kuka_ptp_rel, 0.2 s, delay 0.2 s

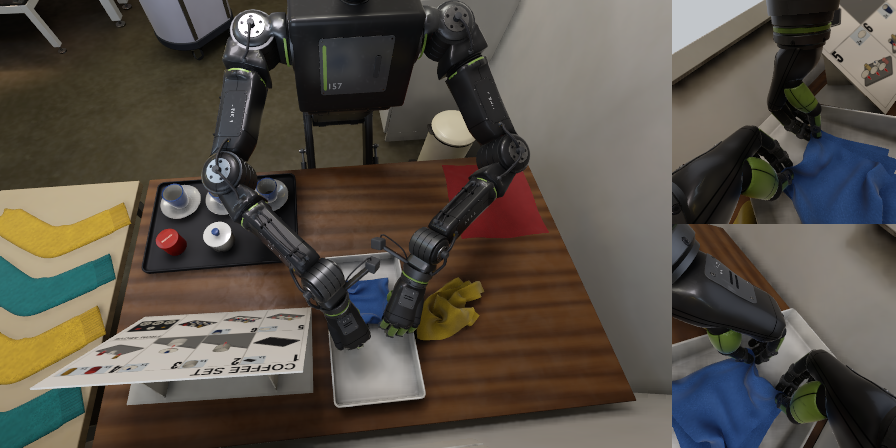R joints 71 16 -76 59 65 -58 20, 628 -49 45, -15 3 -99, 90 42 -13, 0, tips 15 43 123, 20 57 125, 4 57 124, -13 53 122, -28 55 109. L joints 62 24 -75 78 40 -43 40, 624 27 43, 16 -16 -97, -89 39 -21, 0, tips 16 -43 123, 21 -57 125, 4 -55 124, -13 -51 122, -28 -53 109. Torso joints 390. Base. Camera 729 -107 802, -44 5 -90, 9 100 1

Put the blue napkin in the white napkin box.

R: PTP_REL {A1 -0.74, A2 0.32, A3 -0.32, A4 0.60, A5 -3.90, A6 3.37, A7 2.91}
L: PTP_REL {A1 -1.72, A2 -0.88, A3 1.27, A4 -1.52, A5 -5.65, A6 2.41, A7 2.28}
